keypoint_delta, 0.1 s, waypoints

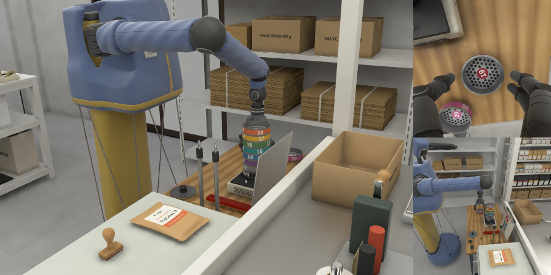R 194 737 1724, -1 100 -1, -67 0 74, 115, tips 0 -70 176, 15 68 178, -15 68 178. Base. Camera 1556, -1 36 93, 100 4 0

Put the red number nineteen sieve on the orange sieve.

R499504501505499496500501503t500500500i500500500m500500500 B499500500
